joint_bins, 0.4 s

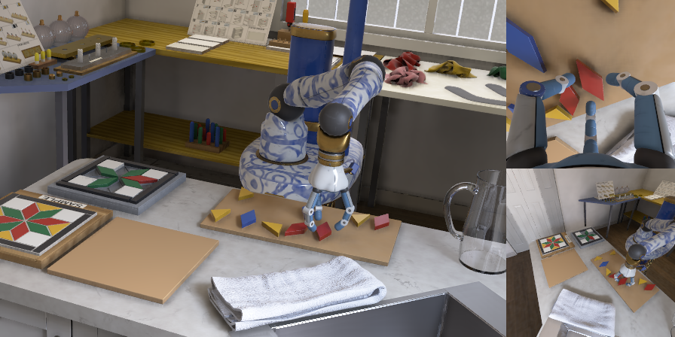R joints -64 60 -70 77 55 80 -39, 545 255 43, 0 0 -100, 83 56 0, 54, tips 0 -35 147, 30 17 147, -31 18 147. Torso joints 523. Base. Camera 2135 602 789, -88 -29 -36, -34 94 7

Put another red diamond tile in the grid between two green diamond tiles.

128 130 131 130 129 124 126 97 128 128 128 128 128 128 128 128 128 128 128 128 128
